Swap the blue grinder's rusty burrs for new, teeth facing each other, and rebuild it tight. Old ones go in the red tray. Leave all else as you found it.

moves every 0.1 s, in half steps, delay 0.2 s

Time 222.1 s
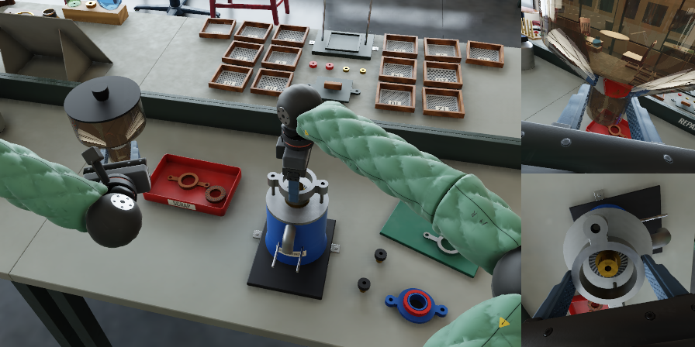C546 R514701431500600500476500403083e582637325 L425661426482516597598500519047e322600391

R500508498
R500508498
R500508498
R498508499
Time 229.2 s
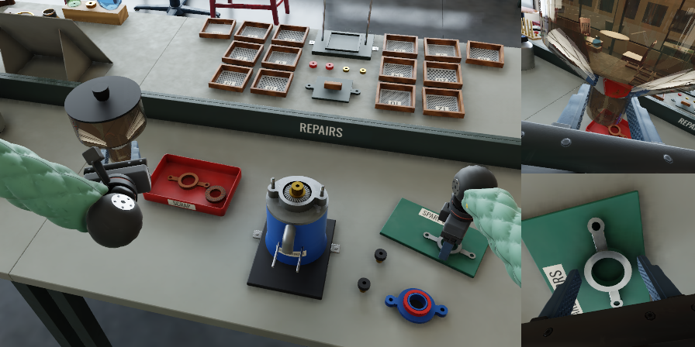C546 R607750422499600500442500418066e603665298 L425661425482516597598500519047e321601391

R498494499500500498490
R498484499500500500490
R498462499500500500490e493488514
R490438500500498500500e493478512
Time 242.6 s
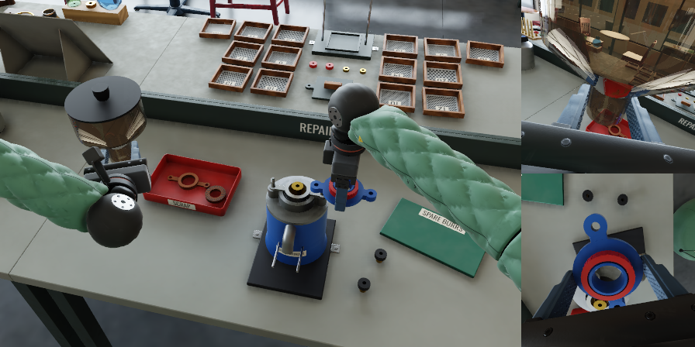C546 R529688420500600500475500403083e591634309 L425662426482516597598500519047e322601391

R429510549
R452522532
R475528514
R493526504
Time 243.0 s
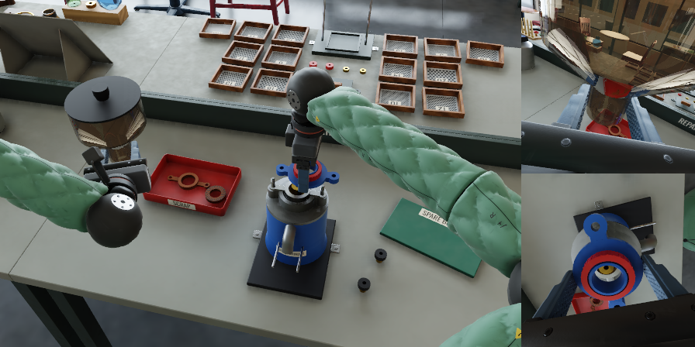C546 R515690430500600500475500403083e582633323 L425662426482516597598500519047e322601391

R500512498
hold
hold
hold
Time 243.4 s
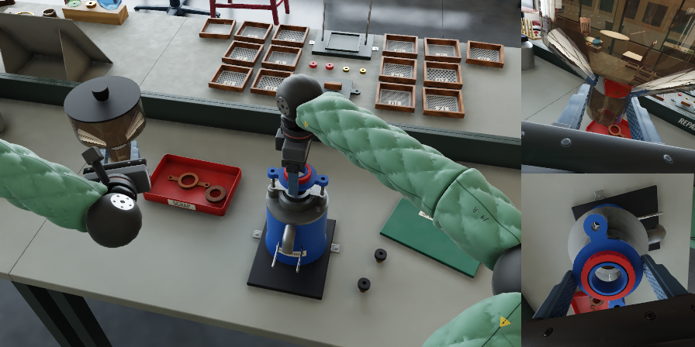C546 R513694431500600500475500403083e582634324 L425661425482516597598500519047e321601391

R500498498
R500504498
R500508498
R498508499
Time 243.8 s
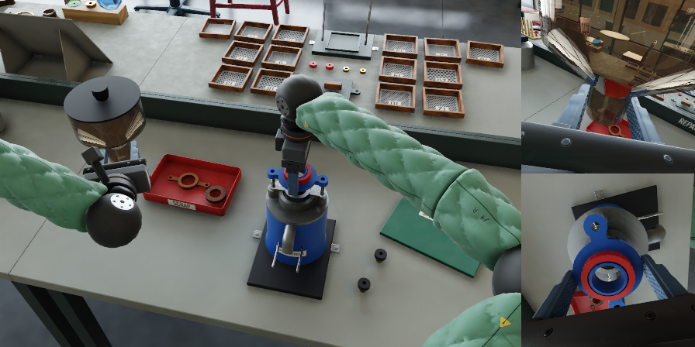C546 R513695431500600500475500403083e582635324 L425661426482516597598500519047e321601391

R498508499
R500508498
R500508498
R500508498
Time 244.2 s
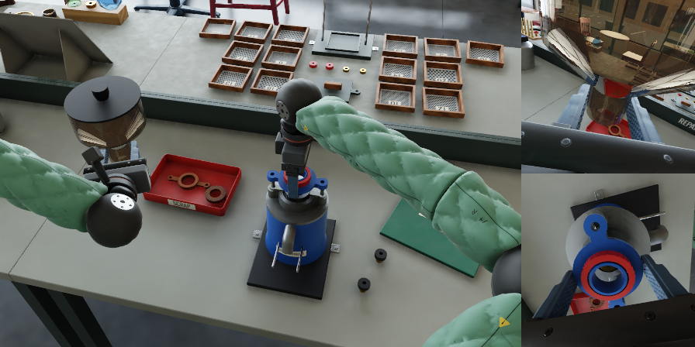C546 R514698431500600500475500403083e582636325 L425661425482516597598500519047e321601391

R498508499
R500508498
R499508496
R500506498
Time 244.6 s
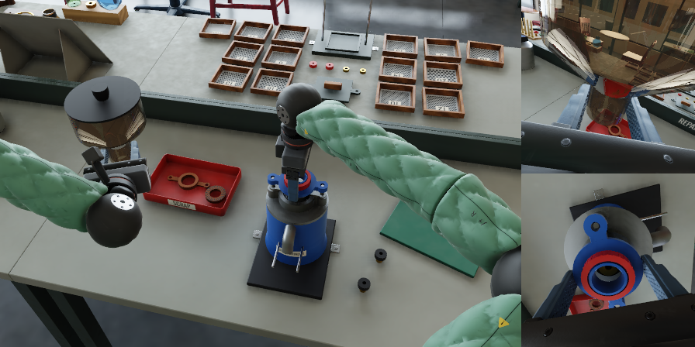C546 R513700431500600500475500403083e582637325 L425661426482516597598500519047e321601391

R500506498
R498508499
R498510499e493508514
Re493504512
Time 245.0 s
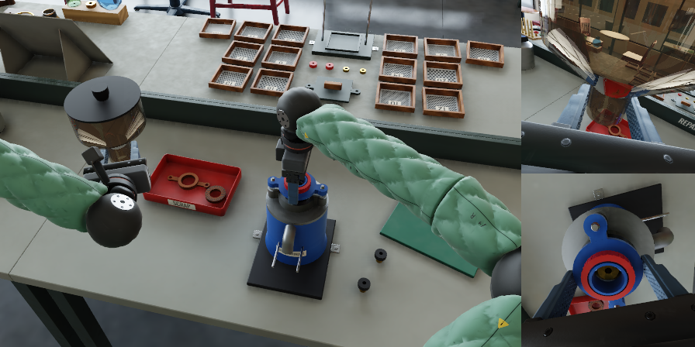C546 R513703431500600500475500403083e582638325 L425661426482516597598500519047e321601391

R500498498
hold
hold
R500498498500500500519
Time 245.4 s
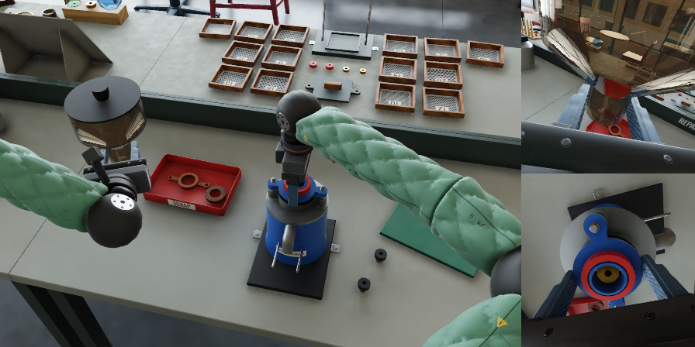C546 R513703431500600500475500403083e582638325 L425661426482516597598500519047e321601391

hold
hold
hold
R498490499
R498468499
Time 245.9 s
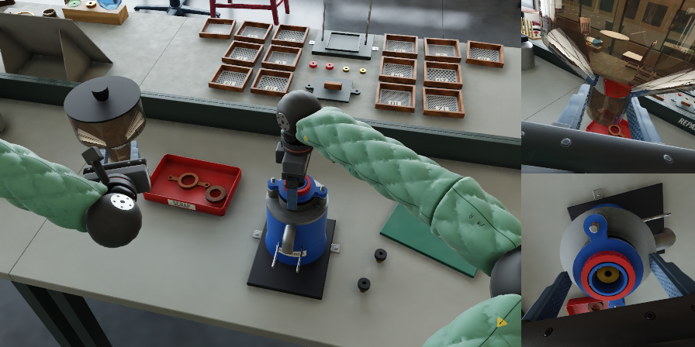C546 R513704431500600500475500403102e582638325 L425661426482516597598500519047e321601391

R500446498500498500500
R505428495500492500500
R516430490500484500500
R541452484500476500500e510494483
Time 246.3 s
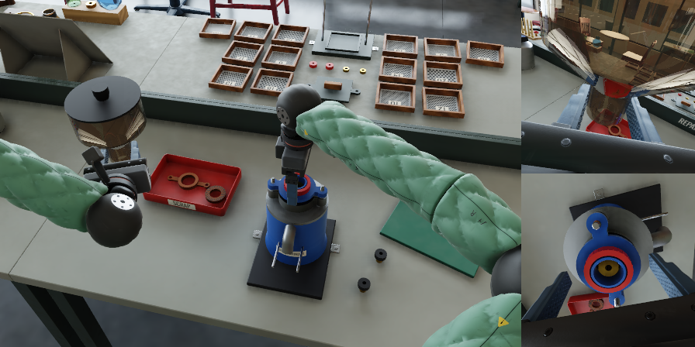C546 R514695431500600500477500403102e582635324 L425661426482516597598500519047e321601391

R567476478500470500500
R590494471500468500500
R601506466500466500460
R601518466500462500460e538530452
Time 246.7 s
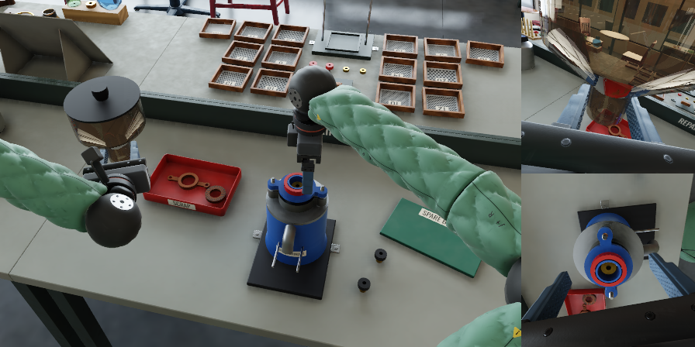C546 R526689427500600500496500400102e587635316 L425661426482516597598500519047e322601391

R591532468500462500460
R576552472500462500468
R564570477500462498500
R549586482500462498500
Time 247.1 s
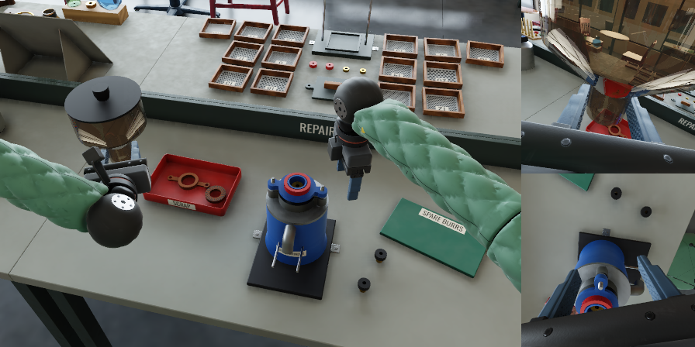C546 R545696421499600500523500403062e596642305 L425661425482516597598500519047e321601391

R542594486500464500500e516550490
R540600487500464500500e513546493
R538598485502464500500
R536596486502466500500
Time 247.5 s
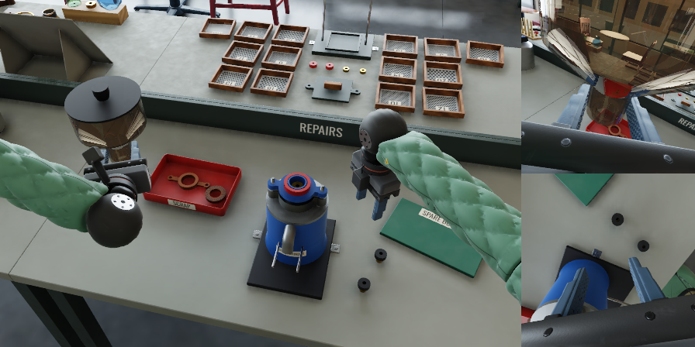C546 R554712419499600500545500411053e600651300 L425661426482516597598500519047e321601391

R534586486500470500500
R524568490500474500500
R517546492500482500500
R507520496
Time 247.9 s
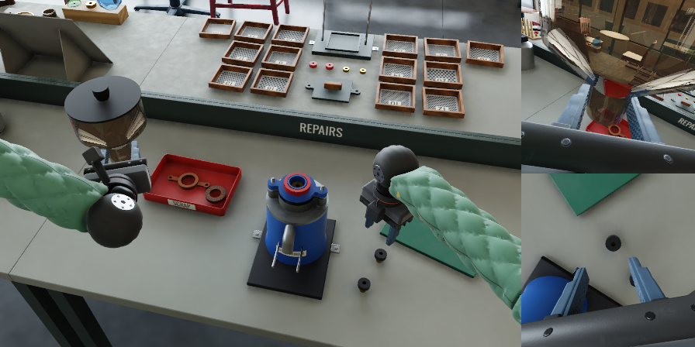C546 R563734416499600500566500425053e603660297 L425661425482516597598500519047e321601391

R500502498500498498500
hold
hold
R500514498500500500490
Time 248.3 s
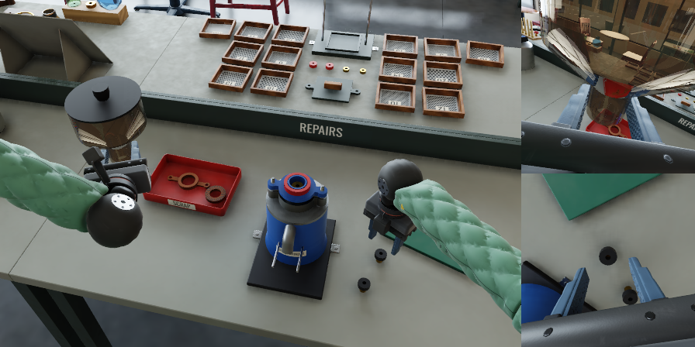C546 R564737416500600500569500428053e603661297 L425661425482516597598500519047e321601391

R500532498e495514515
R500542498e495516515
R498538500e494514518
R498536499
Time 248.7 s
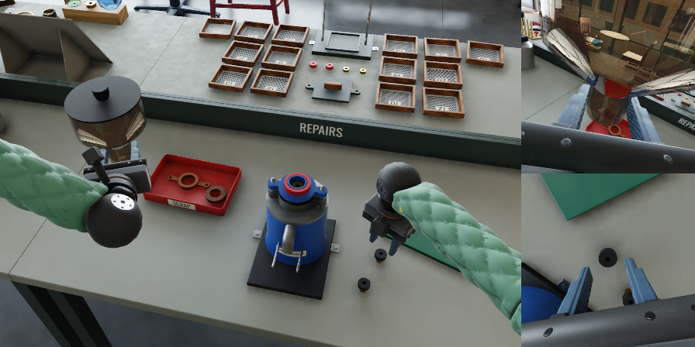C546 R564742416500600500569500428043e603663297 L425661425482516597598500519047e322600391

R498528499
R498516499
hold
hold
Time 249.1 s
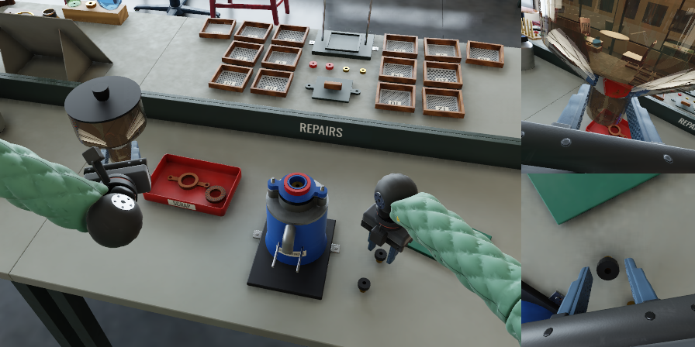C546 R564749416500600500569500428043e603665298 L425661425482516597598500519047e321601391

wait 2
R498496499500500500460
R498496499500500500460
R498496499500500500460
R498496499500500500475
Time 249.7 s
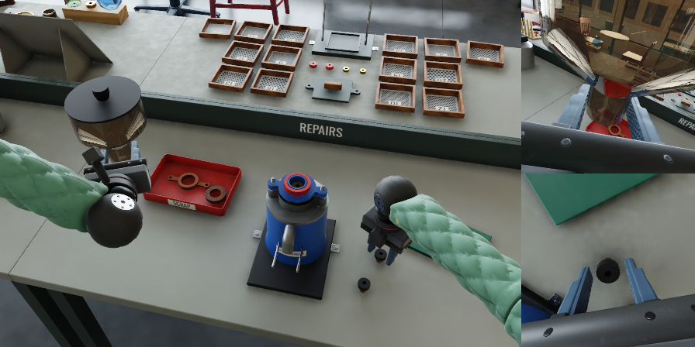C546 R564749416500600500569500428025e603665298 L425661425482516597598500519047e321601391

R498492499
R498474499
R498452500
R498432500502496500500
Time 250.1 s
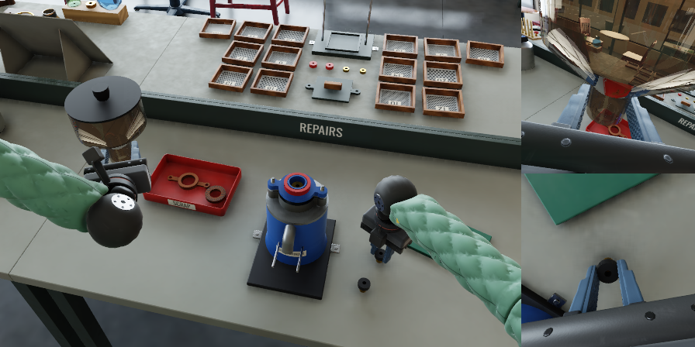C546 R564747416500600500569500428025e603665298 L425661426482516597598500519047e321601391

R494420499500490500500
R484406502500480500500e492466510
R473398506500474500500
R467390510500472498500
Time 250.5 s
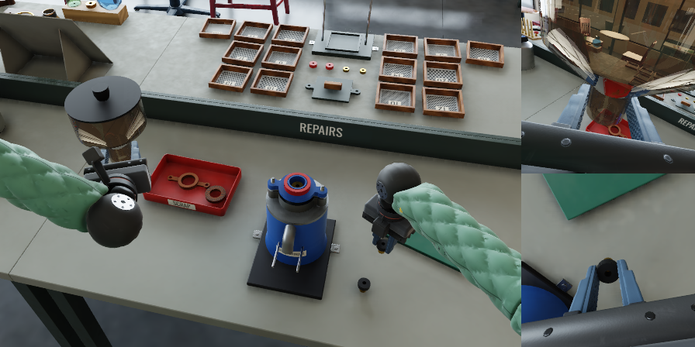C546 R563733416499600500574501433025e603659297 L425661425482516597598500519047e321601391

R465390508500472498500
R463392509500472500500
R461390509500470500500e479460532
R458392512500470500500e475456535
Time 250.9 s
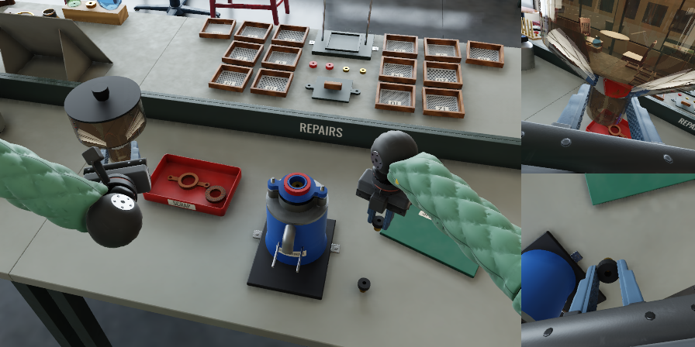C546 R556711418500600500586500449025e601652299 L425661426482516597598500519047e321601391

R454396513500470500500e472460539
R438414516500470500500e470468546
R421426523500468500500
R404452527500468500500
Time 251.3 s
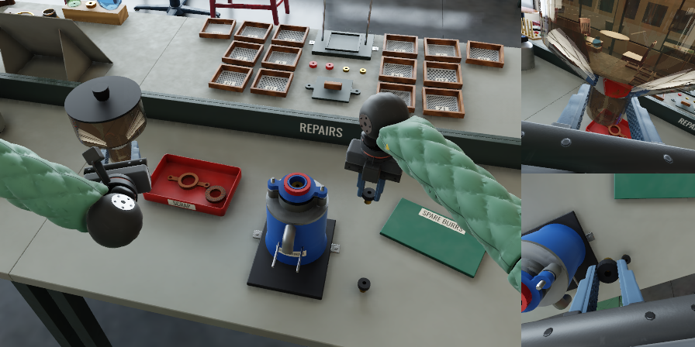C546 R547691421500600500595500469025e596642304 L425661425482516597598500519047e321601391

R396472528500468500500
R394488531500470500500e452490575
R394490531500472500500e448490576
R394492529500472500500e446494576
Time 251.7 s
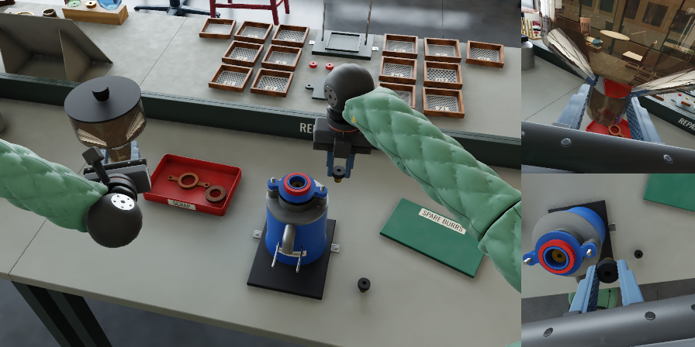C546 R526684427500600500600500491025e588638317 L425661426482516597598500519047e322601391

R394494529500472500500e445502574
R409504525500474500500e450508567
R428518519500476500500e459514555
R459528510500480502500e478522536
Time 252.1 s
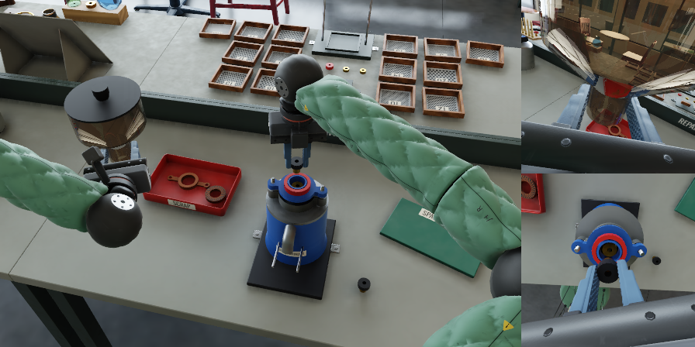C546 R508684433500600500600500508025e578636330 L425661425482516597598500519047e322601391

R480532503502484501500e489524523
R496520499
hold
R500496498500500500500
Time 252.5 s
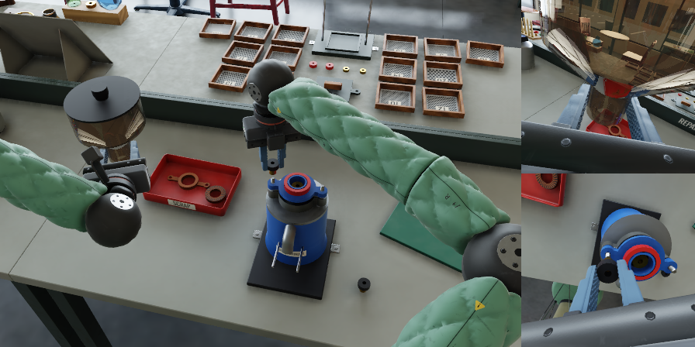C546 R500690435500600500598500521025e576639333 L425662426482516597598500519047e321601391

hold
R500498498
R501502498
R501508498
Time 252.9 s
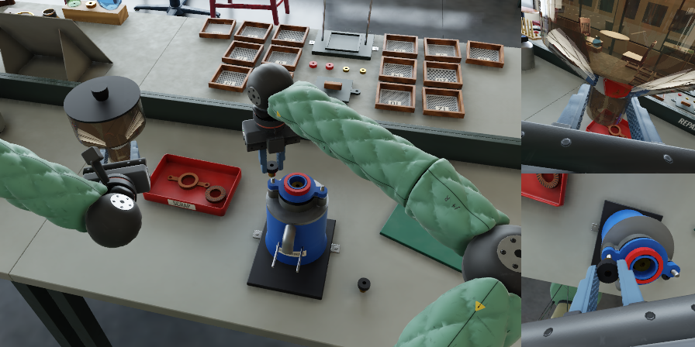C546 R500690435500600500598500522025e576639334 L424661426482516597598500519047e321601391

R499510496
R499510496
R500508498
R500508498
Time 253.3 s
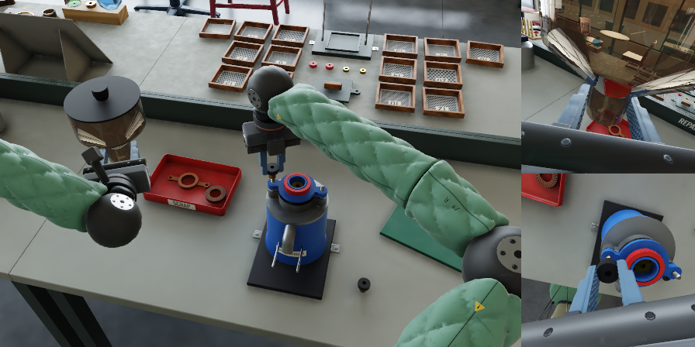C546 R500692435500600500598500522025e576640334 L425661426482516597598500519047e321601391

R500512498
R500498498
hold
hold
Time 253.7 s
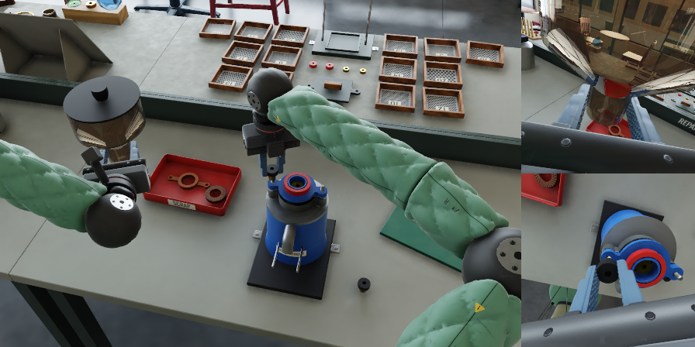C546 R500693435500600500598500522025e576640334 L425661425482516597598500519047e322601391

hold
hold
hold
R501488498
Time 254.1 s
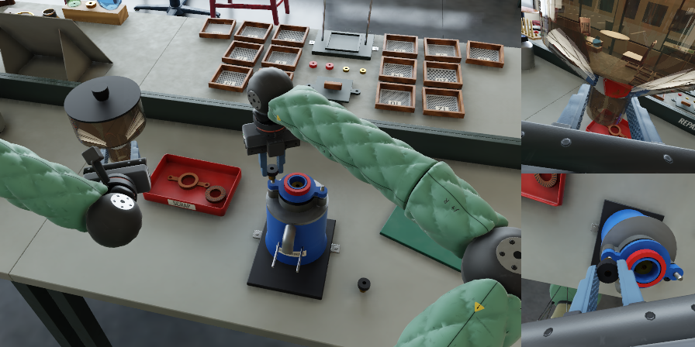C546 R500693435500600500598500522025e576641334 L425661426482516597598500519047e321601391

R501482498
R500482498
hold
hold
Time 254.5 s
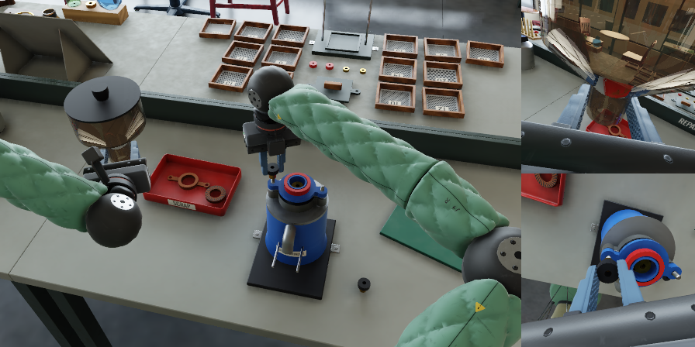C546 R500691435500600500598500522025e576640333 L425661426482516597598500519047e321601391

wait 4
R501498496
hold
hold
hold
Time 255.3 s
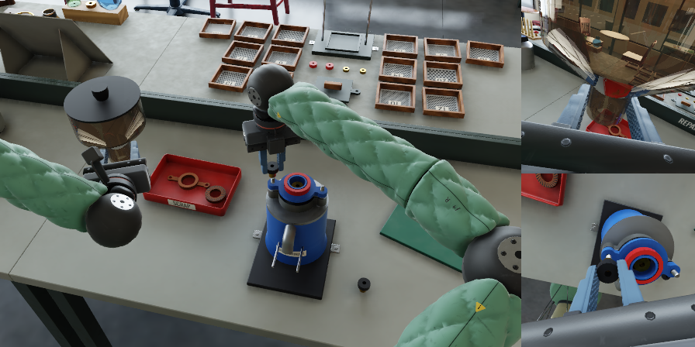C546 R500691435500600500598500522025e576640333 L425661426482516597598500519047e321601391

R500498498498500499500
R500504498
R500508498
R500510498
R500508498
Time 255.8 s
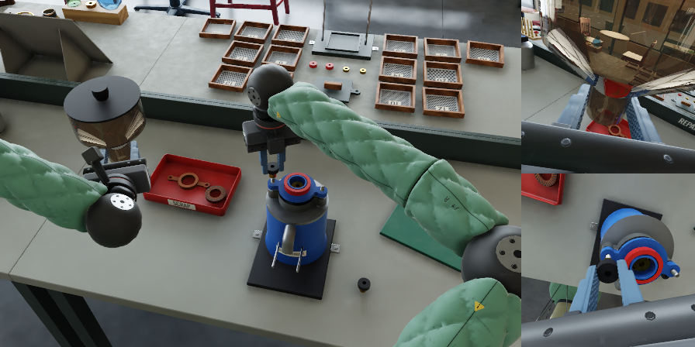C546 R500691435500600499598500522025e576640334 L425661426482516597598500519047e321601391

R500508498
R500510498
R500510498
hold
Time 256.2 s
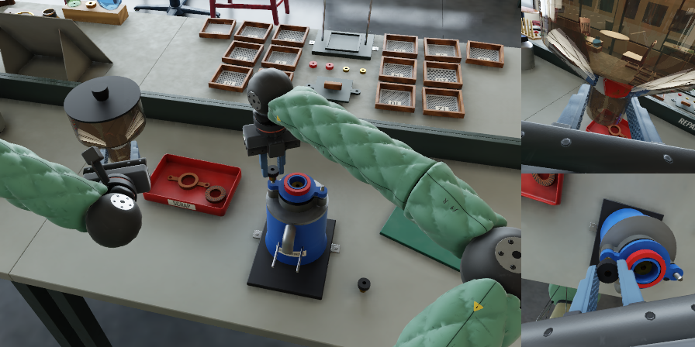C546 R500694435500600499598500522025e576641334 L425661426482516597598500519047e321601391

R500496498
hold
hold
hold
hold
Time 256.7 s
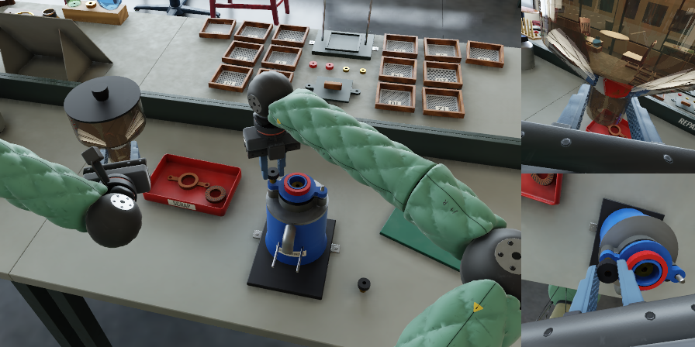C546 R500695435500600499598500522025e576642334 L425661426482516597598500519047e322601391

hold
R500498498500546500500
R500498498500592500500
R500498498502612500500e491486504
R500498498502616500500
R500498498502616500500
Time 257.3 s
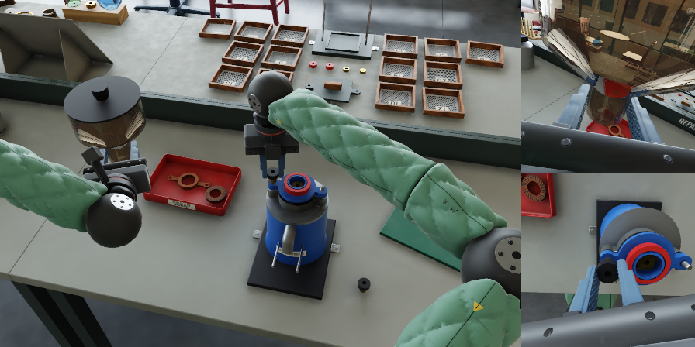C546 R500695435500600499596500471025e576640334 L425661426482516597598500519047e321601391

R500498498502618500500e489480505
R500498498500616500500
R500498498500616498500
R500498498500618498500e485482508
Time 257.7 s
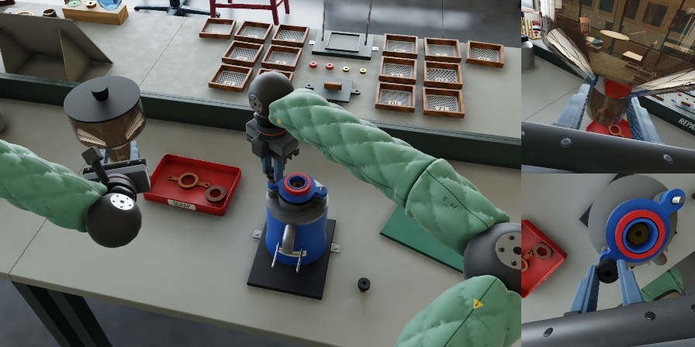C546 R500695435499600499544500410025e575634332 L425661426482516597598500519047e321601391

R500498498500618498500
R500498498500616498500
R500498498500616498500e481478508
R500498498500618498500
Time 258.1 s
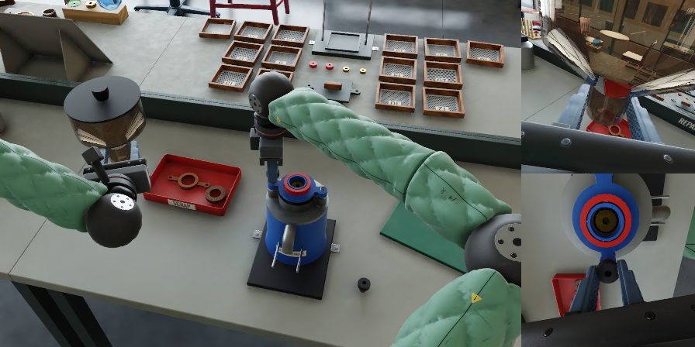C546 R500695435499600500464500407025e574630332 L425661426482516597598500519047e322601391

R500498498500616498500e479474509
R500498498500616498500
R500498498498616499500e476472510
R500498498498616499500
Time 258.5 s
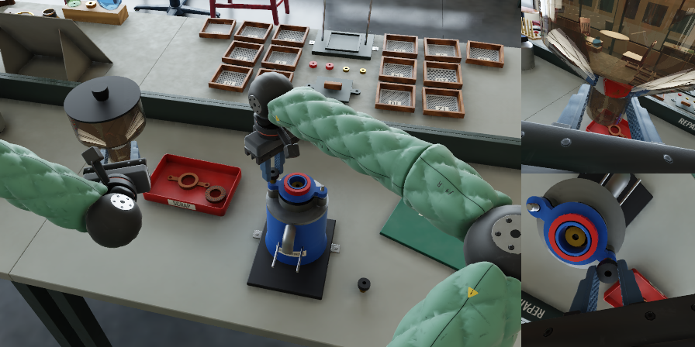C546 R500695435499600500411500454025e571623331 L425661426482516597598500519047e322601391

R500498498500616498500
R500498498500616500500e475472508
R500498498500616500500
R500500498500616498500
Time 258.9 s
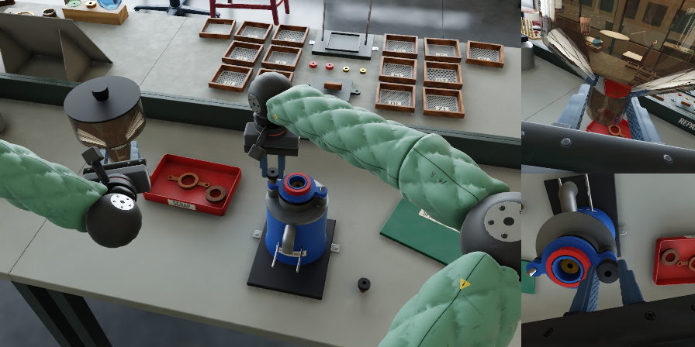C546 R500695435500600500406500534025e568616330 L425661426482516597598500519047e322601391

R500500498500616500500e467470510
R500500498500618500500
R500500498500616500500
R500500498500616500500e461466511
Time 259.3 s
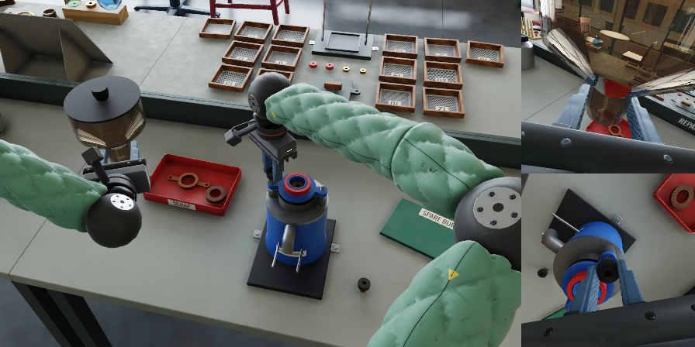C546 R500695435500600500472500596025e562607328 L425661425482516597598500519047e322601391

R500500498500606500500
R500500498500572500500
hold
hold
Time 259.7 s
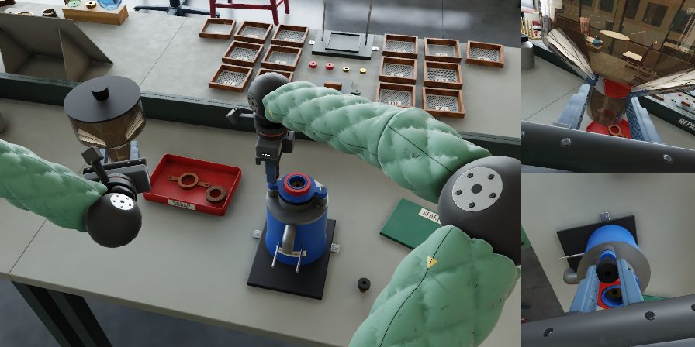C546 R500695435500600500538500593025e556599328 L425661426482516597598500519047e322601391

hold
R501498498500500500500
hold
hold
hold
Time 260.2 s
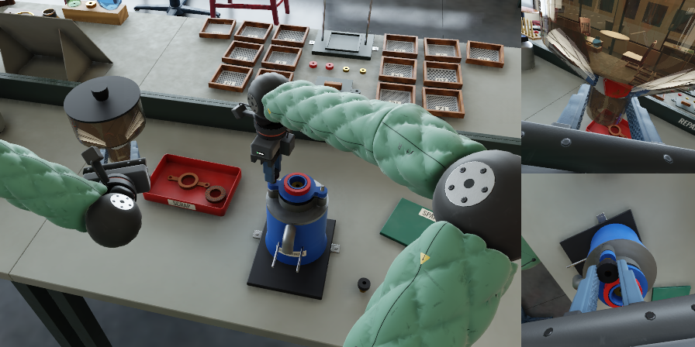C546 R500695435500600500543500590025e556599327 L424661426482516597598500519047e322601391

R501496498500500500500
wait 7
R500498498500494500512
R500500498500480500500
R498500499500444500500e534562521
R500500498500410500500
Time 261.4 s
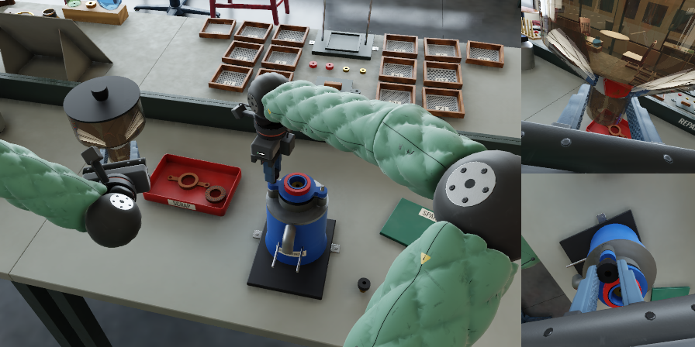C546 R500695435500600500538500592026e556599327 L424661426482516597598500519047e322601391

R503500497500392500500
R501496498500388500500
R499496496500384500500
R499496496500388500500
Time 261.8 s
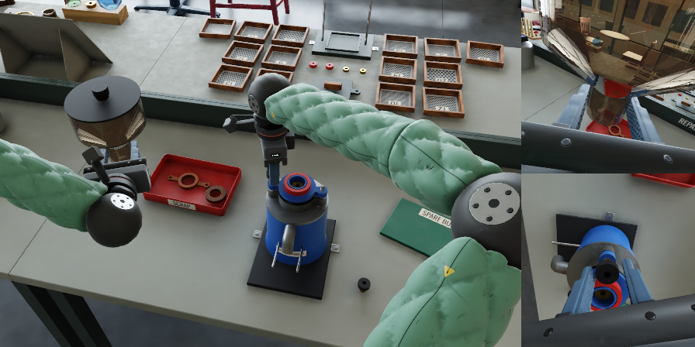C546 R500696435500600500469500595037e565611329 L425661426482516597598500519047e321601391

R500498498500386500500
R500498498500386500500e510542518
R500498498500386500500
R500496498500386500500
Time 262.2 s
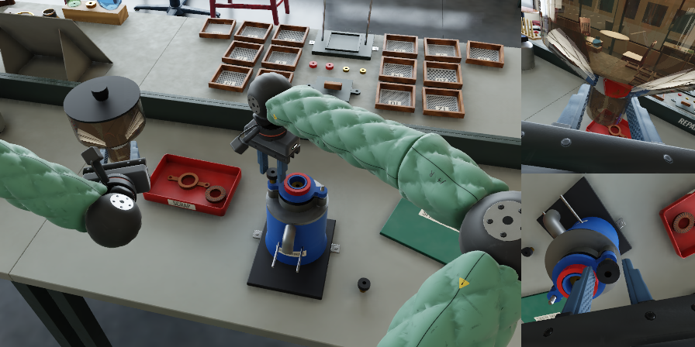C546 R500695435500600500406500533037e569620330 L425661426482516597598500519047e321601391

R500498498500388500500e508542517
R500498498500386500500
R499496496500386500500
R500498498500386500500e504536516
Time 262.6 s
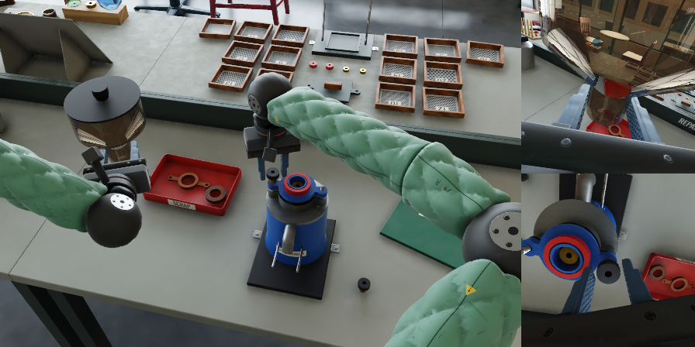C546 R500695435500600500407500464037e572626331 L425661426482516597598500519047e321601391

R500498498500386500500
R500496498500386500500
R501498498500386500500e503536514
R500496498500386500500
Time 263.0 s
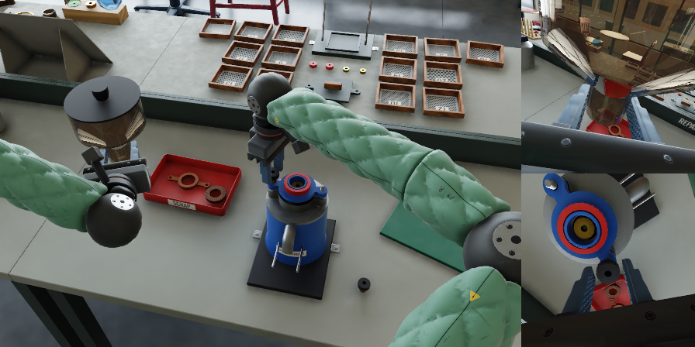C546 R500695435500600500471500404037e574632332 L425661426482516597598500519047e321601391

R499498496500384500500e499530515
R500496498500384500500
R500496498500386500500
R500498498500388500500e499530515
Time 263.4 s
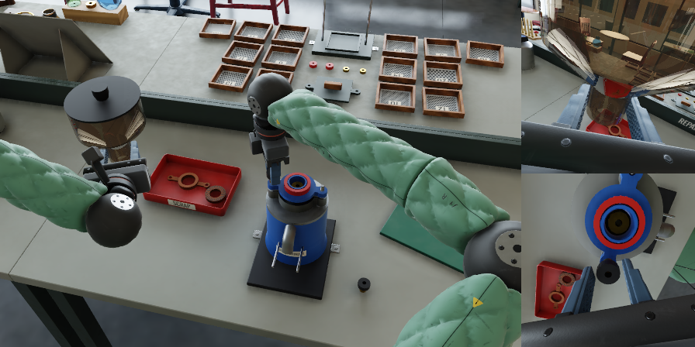C546 R500695435500600500550500413037e576637333 L425661426482516597598500519047e321601391

R500498498500388500500
R500498498500388500500
R499498496500386500500e497526513
R500496498500394500500
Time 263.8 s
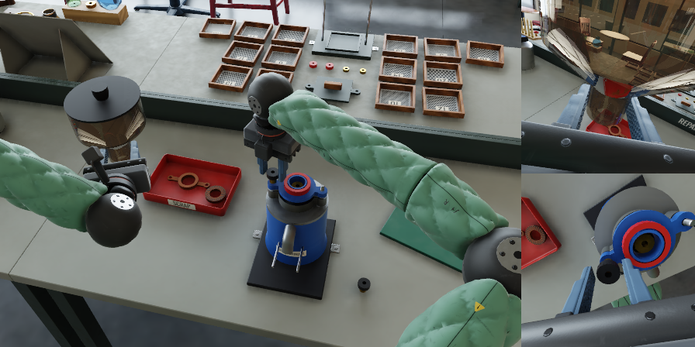C546 R500695435500600500594500466037e577642334 L425661426482516597598500519047e322601391

R500496498500430500500
R500498498500474500500
hold
hold
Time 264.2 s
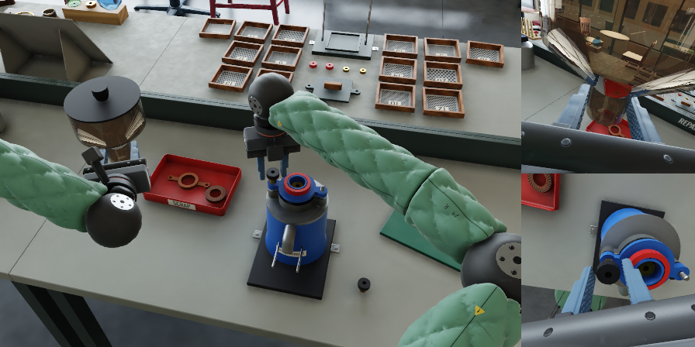C546 R500695435500600500599500517037e577644334 L425661426482516597598500519047e321601391

R500496498500506500463
R500496498500518500500
R500498498500554500500
R499498496500590500500e491490506
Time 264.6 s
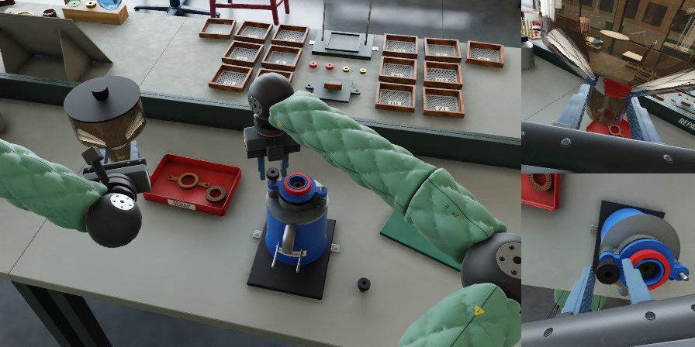C546 R500695435500600500599500511029e577644334 L425661426482516597598500519047e321601391

R499498496500612500500
R499498496500614500500
R499498496500614500500e488486509
R499498496500612500500
